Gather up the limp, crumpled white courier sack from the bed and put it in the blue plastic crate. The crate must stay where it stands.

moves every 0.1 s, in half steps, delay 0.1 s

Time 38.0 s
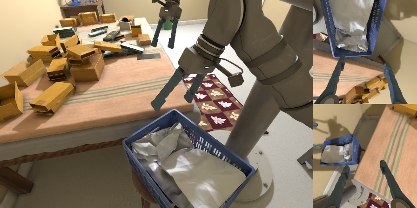C543 R508570426471582450431519570099e586525517 L514576333458591502425466443124e602565300

hold
L500500500
hold
hold
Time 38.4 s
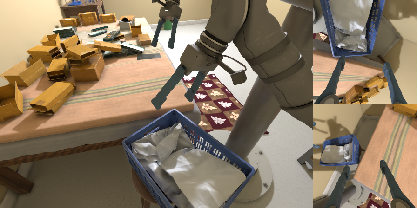C543 R508570426471582450431518570099e586525517 L514575333458591501425466443124e602565300

hold
hold
hold
hold
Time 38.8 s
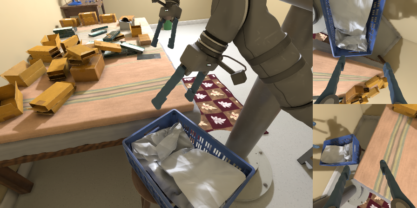C543 R508570426471582450431518570099e586525517 L514575333458591501425466443124e602565300

hold
hold
hold
hold
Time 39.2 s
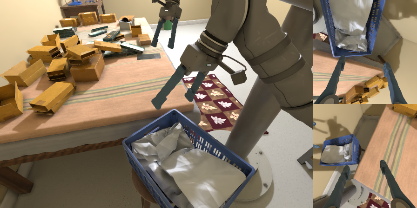C543 R508570426471582450431518570099e586525517 L514575333458591501425466443124e602565300

done
